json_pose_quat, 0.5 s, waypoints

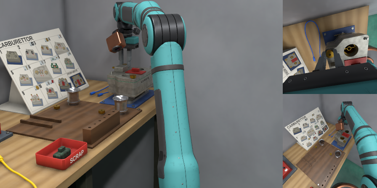R 782 -250 122, 0 0 -100, -84 -55 0, 23. Camera -736 672 539, 80 -53 -30, -55 -83 0
{"arm": {"position": [0.782, -0.250, 0.122], "rotation": [0.001, -0.880, 0.474, 0.001], "gripper": 0.023}}

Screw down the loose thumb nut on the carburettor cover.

{"arm": {"position": [0.782, -0.250, 0.123], "rotation": [0.000, -0.492, 0.871, 0.001], "gripper": 0.000}}
